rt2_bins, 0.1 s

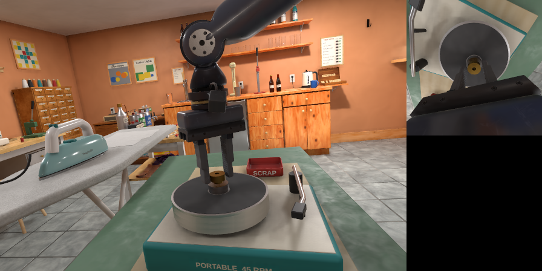R 552 258 145, 0 0 -100, 59 81 0, 37. Base. Camera 350 627 303, 50 -84 -20, -86 -49 -12

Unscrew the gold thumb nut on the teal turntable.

0 128 128 128 128 128 86 169 128 128 128
